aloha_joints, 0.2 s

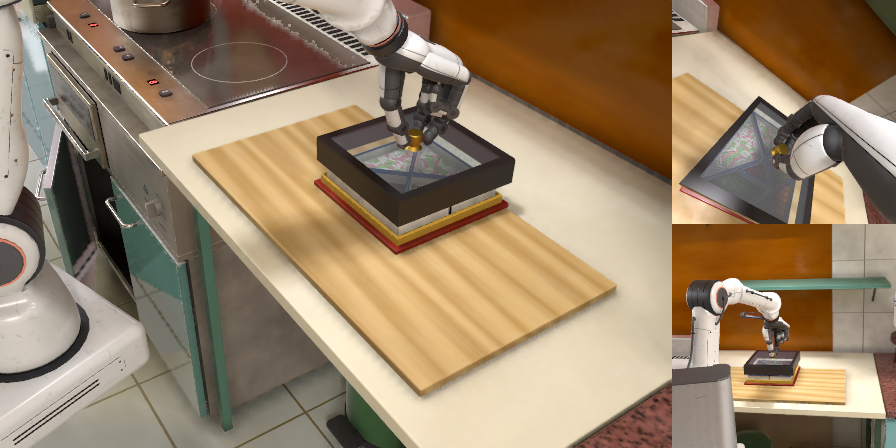R joints 31 7 102 4 42 -34, 611 -265 133, 1 0 -100, 96 -29 1, 15, tips 21 49 177, 34 84 178, 8 86 178, -14 60 79, -31 60 72. Torso joints 453. Base. Camera -262 -807 709, 63 50 -59, 62 -78 1
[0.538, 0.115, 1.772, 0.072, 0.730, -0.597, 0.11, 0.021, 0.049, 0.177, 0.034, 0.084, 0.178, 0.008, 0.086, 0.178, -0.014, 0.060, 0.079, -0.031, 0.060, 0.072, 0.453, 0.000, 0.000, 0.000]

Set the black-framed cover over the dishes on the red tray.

[0.541, 0.109, 1.793, 0.100, 0.709, -0.615, 0.00, 0.025, 0.077, 0.167, 0.031, 0.070, 0.173, 0.008, 0.072, 0.172, -0.015, 0.060, 0.080, -0.031, 0.060, 0.072, 0.453, 0.000, 0.000, 0.000]
